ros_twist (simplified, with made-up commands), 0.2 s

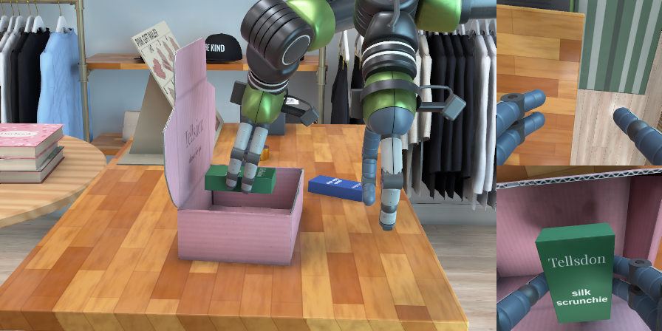R 427 48 109, 24 -2 -97, 9 100 0, 51, tips 0 -33 145, 12 34 147, -12 34 147. L 253 296 147, 0 0 -100, 0 100 0, 64, tips 0 41 145, 12 -40 147, -12 -40 146. Base. Camera 370 1125 422, 4 -96 -27, -100 -5 0

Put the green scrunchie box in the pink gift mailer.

right_twist: {linear: {x: -0.005, y: -0.002, z: -0.157}, angular: {x: 0.04, y: 0.02, z: 0.00}}
right_gripper: {position: 0.036}
right_thumb: {thumb_x: 0.000, thumb_y: 0.000, thumb_z: 0.000}
right_index: {index_x: 0.000, index_y: 0.000, index_z: 0.000}
right_middle: {middle_x: 0.000, middle_y: 0.000, middle_z: 0.000}
left_twist: {linear: {x: 0.000, y: 0.000, z: 0.000}, angular: {x: 0.00, y: 0.00, z: 0.00}}
left_gripper: {position: 0.064}
left_thumb: {thumb_x: 0.000, thumb_y: 0.000, thumb_z: 0.000}
left_index: {index_x: 0.000, index_y: 0.000, index_z: 0.000}
left_middle: {middle_x: 0.000, middle_y: 0.000, middle_z: 0.000}
cmd_vel: {linear: {x: 0.000, y: 0.000}, angular: {z: 0.00}}
